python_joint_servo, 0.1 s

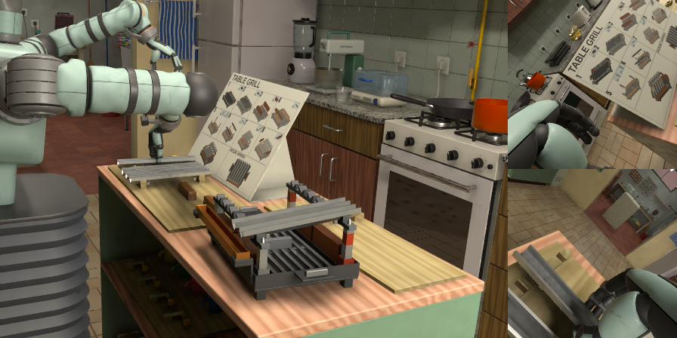R joints 92 22 -82 89 -102 51 160, 412 147 928, -1 -1 -100, 0 100 -1, 16, tips 13 26 104, 17 55 104, 3 55 104. L joints 50 85 -18 99 120 -90 28, 509 371 1117, 0 -1 -100, -90 44 0, 40, tips 13 -13 104, 18 -65 105, 3 -66 105. Torso joints 250. Base. Camera -73 -1350 1340, 44 85 -27, 89 -45 4
right.servo_j([1.601, 0.388, -1.440, 1.550, -1.789, 0.884, 2.791])
right.gripper.move(0.016)
right.move_thumb(0.013, 0.026, 0.104)
right.move_index(0.017, 0.055, 0.104)
right.move_middle(0.003, 0.055, 0.104)
left.servo_j([0.879, 1.475, -0.309, 1.725, 2.095, -1.574, 0.488])
left.gripper.move(0.040)
left.move_thumb(0.013, -0.013, 0.104)
left.move_index(0.018, -0.065, 0.105)
left.move_middle(0.003, -0.066, 0.105)
torso.move(0.250)
base.move(0.000, 0.000, 0.000)

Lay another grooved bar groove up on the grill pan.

right.servo_j([1.635, 0.436, -1.412, 1.598, -1.765, 0.920, 2.791])
right.gripper.move(0.002)
right.move_thumb(0.014, 0.036, 0.101)
right.move_index(0.017, 0.047, 0.103)
right.move_middle(0.003, 0.052, 0.104)
left.servo_j([0.880, 1.476, -0.310, 1.727, 2.095, -1.574, 0.490])
